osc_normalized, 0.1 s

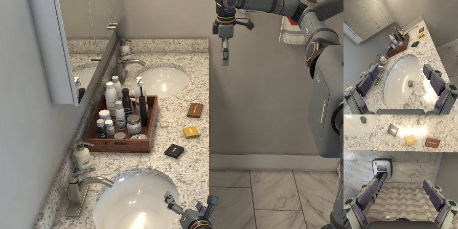R 381 -404 400, 0 0 -100, 0 -100 0, 106. L 517 92 164, 36 -92 -14, -79 -23 -57, 106. Camera 446 1049 1106, 8 -83 -55, -100 -7 -4

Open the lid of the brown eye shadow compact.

[0.000, -0.002, -0.001, 0.000, 0.000, 0.000, -1.00, -0.011, -0.111, -0.031, -0.063, 0.031, 0.003, -1.00]
